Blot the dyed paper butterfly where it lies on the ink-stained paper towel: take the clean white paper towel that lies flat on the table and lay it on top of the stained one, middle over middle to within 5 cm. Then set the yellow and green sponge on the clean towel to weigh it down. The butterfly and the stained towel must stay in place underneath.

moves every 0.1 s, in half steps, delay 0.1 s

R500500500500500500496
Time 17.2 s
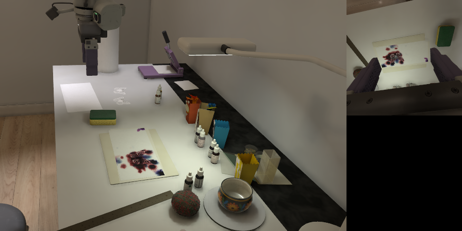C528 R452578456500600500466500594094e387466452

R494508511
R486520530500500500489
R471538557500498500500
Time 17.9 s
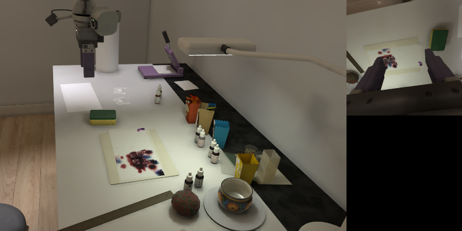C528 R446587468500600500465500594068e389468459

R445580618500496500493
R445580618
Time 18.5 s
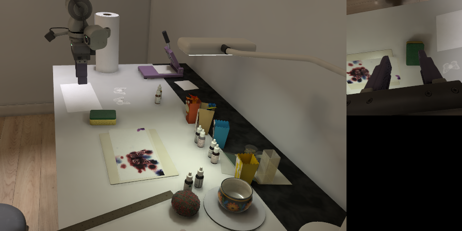C528 R434606495500600499462501593045e394477478

R445580618503496500494
R444580615502496501500
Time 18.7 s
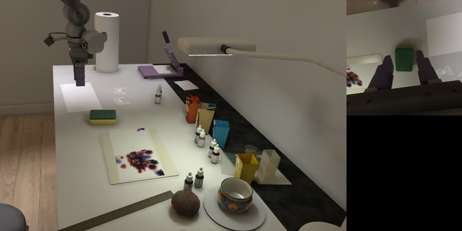C528 R429613505500600500461501592038e395481485

R447578612502496501497
R454566597
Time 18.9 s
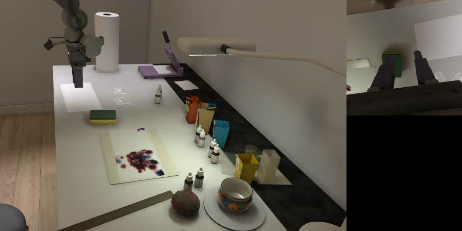C528 R425619514500600500460500592035e395486493

R463552576
R475532549
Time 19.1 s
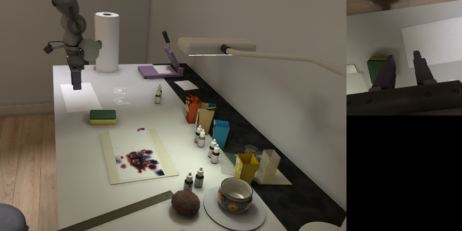C528 R421625523500600500459500591035e394490499

R486518527
hold
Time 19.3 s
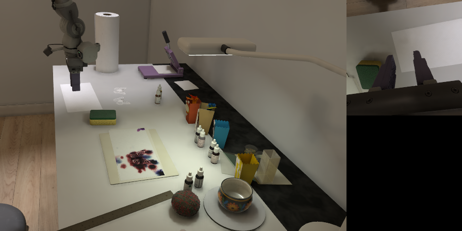C528 R420627525500600500459500591035e394492502

hold
R500500500500498500500
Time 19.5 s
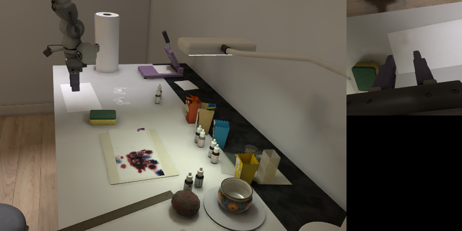C528 R419628526500600500459500591035e394492502

R500498500
hold
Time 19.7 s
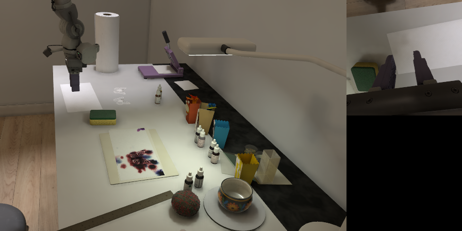C528 R419628526500600500459500591035e394492502

hold
R504510501
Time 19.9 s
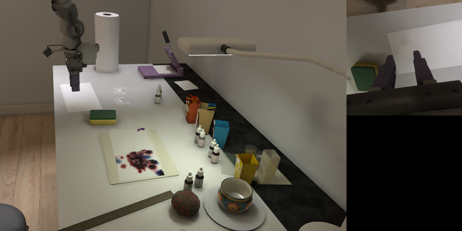C528 R419628526500600500459500591035e394492502

R513526503
R525548508
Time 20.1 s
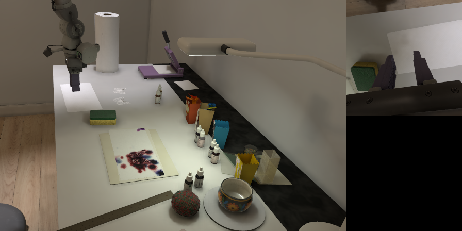C528 R420629526500600500459500591035e394493502

R535568511
R535574511
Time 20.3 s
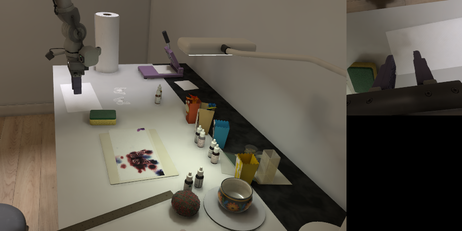C528 R422633527500600500459500591035e397497504

R529568508
R519556505
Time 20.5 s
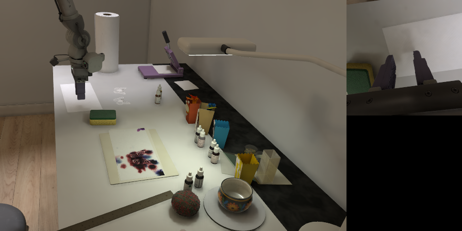C528 R425639528499600500459500591035e400503505

R510546503
R506540502
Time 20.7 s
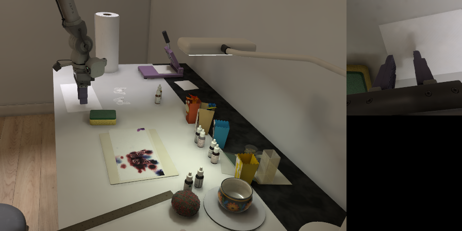C528 R426643528499600500459500591035e401507506

R504536501501500498493
R503526503
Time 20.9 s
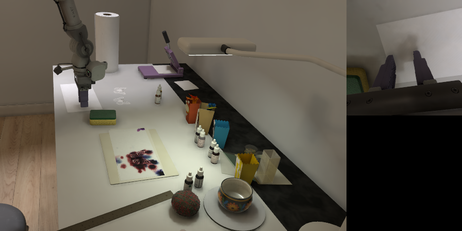C528 R426646528500600500459500591035e402510507

R499516504501500498486
R496506507
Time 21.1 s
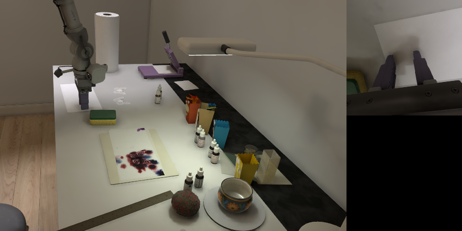C528 R426648529500600500459500591030e402511507

R494504511
R495504509500500500497
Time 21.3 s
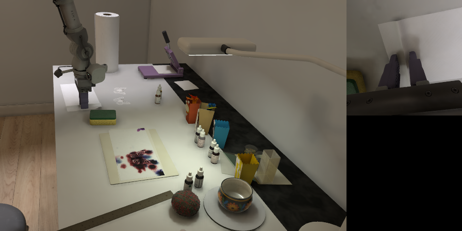C528 R426648529500600500459500591021e402511507

R496504507500500500490
hold
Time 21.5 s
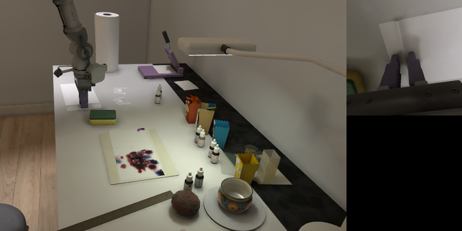C528 R426648530500600500459500591012e401511508

R499504502500500500509
hold
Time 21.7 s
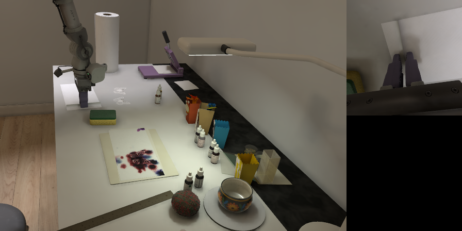C528 R426648530500600500459500591011e401511508

hold
hold
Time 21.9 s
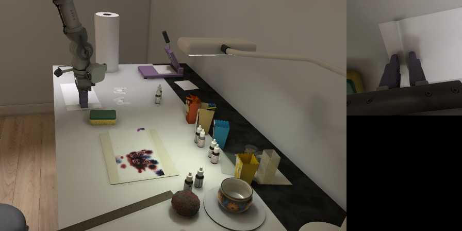C528 R426648530500600500459500591020e401511508

hold
R498500499
R498496499500500500490
R498496499500500500490
R498496499500500500490
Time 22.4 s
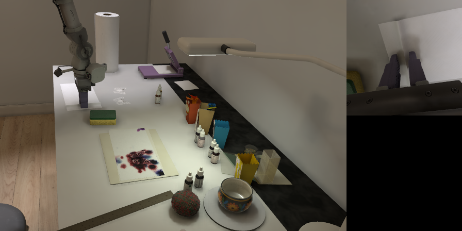C528 R426648530500600500459500591011e401511508

R500496500500500500480
R500498500
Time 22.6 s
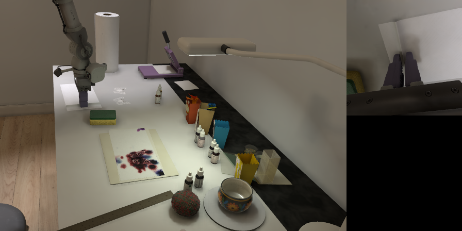C528 R426647530500600500459500591010e401511508

hold
hold
hold
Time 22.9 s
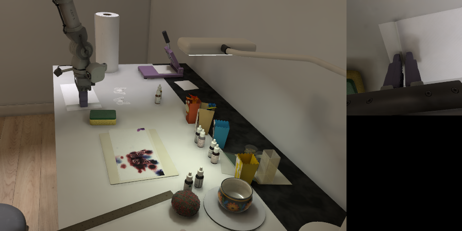C528 R426647530500600500459500591002e401511508

R500496500
R500474500
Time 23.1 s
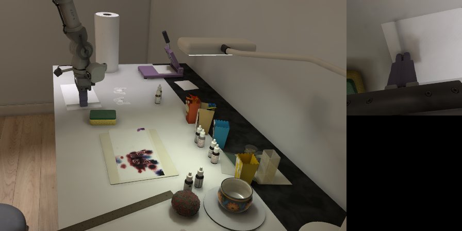C528 R426647530500600500459500591002e401511508

R500446500500502500500
R500406500
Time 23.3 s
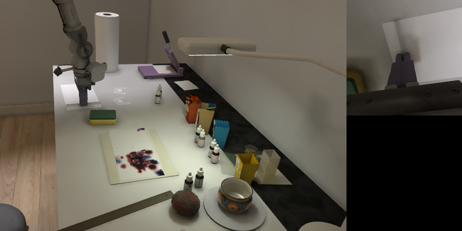C528 R426643530501600500459500591002e400508507

R498378499499504502500
R500356500499504502500
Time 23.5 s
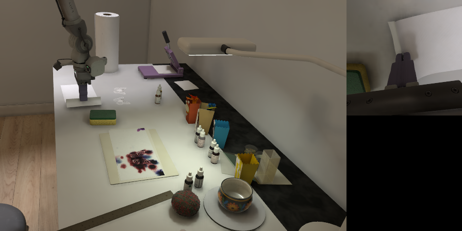C528 R426636530501600500460500592002e398501505

R498348499499504502500
R498342499499504502500
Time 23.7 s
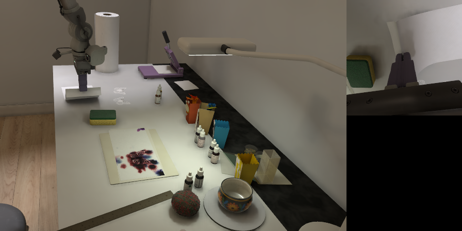C528 R426625530500600500461500592002e394492502

R498342499499504502500
R504342495499504502500
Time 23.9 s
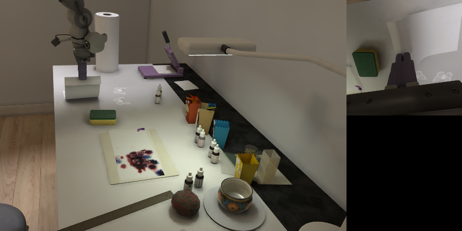C528 R426612530500600500462500592002e389484498

R513344490500504500500
R535352477500506500500
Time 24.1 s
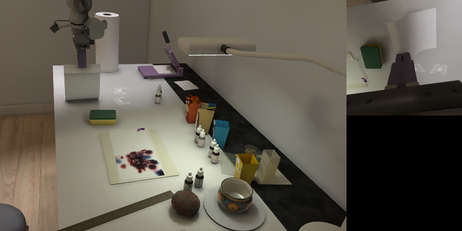C528 R426600530500600500463500593002e385477494

R555366462
R583390444499506502500
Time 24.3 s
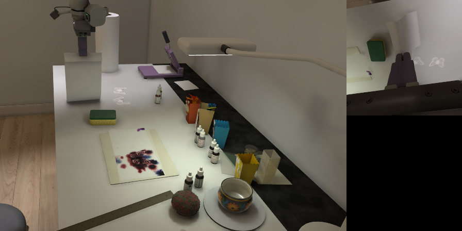C528 R429589528501600500464500593002e382472489

R604418430
R620446420499504502500
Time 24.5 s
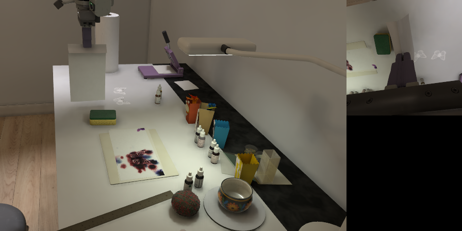C528 R436582523500600500465500594002e382471484

R628468414500504500500
R628482414500504500500
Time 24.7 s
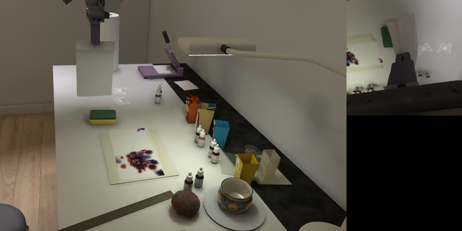C528 R446578517499600500466500594002e386472481

R620488417501504498500
R600492432501504498500
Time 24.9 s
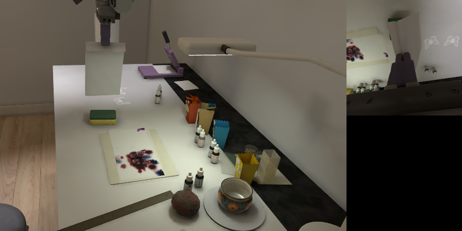C528 R456577510499600500467500594002e391475479

R574494447
R545496467
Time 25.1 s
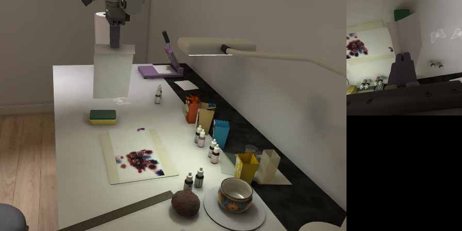C528 R463577505499600501468499595002e395477477

R524496483498502499500
hold
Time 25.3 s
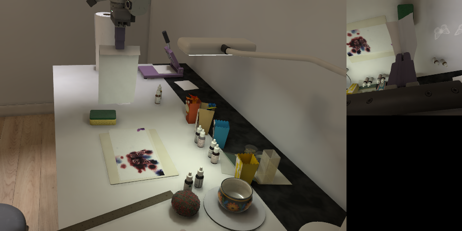C528 R466577503500600501468499595002e396478476

hold
hold
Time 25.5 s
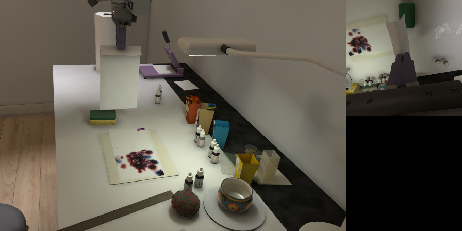C528 R466577503500600500468500595002e396478476

hold
hold
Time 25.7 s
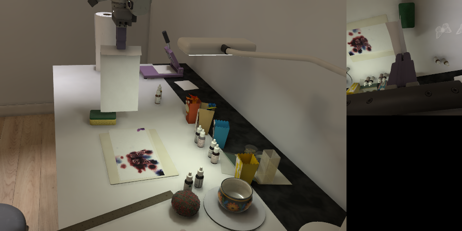C528 R466577503500600500468500595002e396478477

hold
hold
